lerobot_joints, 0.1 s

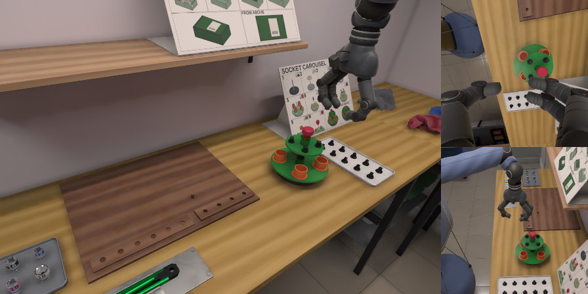R joints 157 31 -136 101 -81 52 148, 668 -281 268, -1 -1 -100, 99 -13 -1, 46, tips 0 -35 159, 15 33 160, -15 33 160. Torso joints 358. Base. Camera 262 327 574, 71 -43 -55, -48 -87 6
{"j1.pos": 157.3, "j2.pos": 31.1, "j3.pos": -136.4, "j4.pos": 101.5, "j5.pos": -81.1, "j6.pos": 51.6, "j7.pos": 147.6, "grip.pos": 30, "thumb_x.pos": 0.0, "thumb_y.pos": -35.0, "thumb_z.pos": 158.8, "index_x.pos": 15.2, "index_y.pos": 33.5, "index_z.pos": 160.0, "middle_x.pos": -15.2, "middle_y.pos": 33.3, "middle_z.pos": 160.1, "t1.pos": 358.3, "forward.pos": 0.0, "left.pos": 0.0, "turn_left.pos": 0.0}

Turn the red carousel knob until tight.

{"j1.pos": 157.2, "j2.pos": 31.0, "j3.pos": -136.5, "j4.pos": 101.2, "j5.pos": -81.2, "j6.pos": 51.8, "j7.pos": 147.3, "grip.pos": 30, "thumb_x.pos": 0.0, "thumb_y.pos": -35.6, "thumb_z.pos": 158.5, "index_x.pos": 15.2, "index_y.pos": 33.7, "index_z.pos": 159.8, "middle_x.pos": -15.2, "middle_y.pos": 33.6, "middle_z.pos": 159.5, "t1.pos": 358.2, "forward.pos": -0.1, "left.pos": -0.1, "turn_left.pos": 0.0}
